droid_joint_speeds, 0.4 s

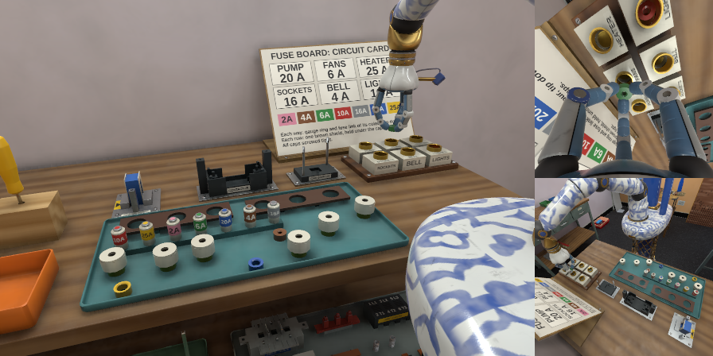R joints 8 61 -10 54 10 65 -141, 664 -134 96, 0 1 -100, -55 83 1, 18, tips 0 -16 146, 15 9 146, -15 8 146. Torso joints 579. Base. Camera -110 384 371, 88 -21 -43, -24 -97 -4

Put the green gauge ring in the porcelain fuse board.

[0.01, 0.07, 0.01, 0.01, 0.00, -0.08, 0.00, 0.98, 0.000, 0.000, 0.000, 0.000, 0.000, 0.000, 0.000, 0.000, 0.000, 0.000, 0.000, 0.000, 0.000]
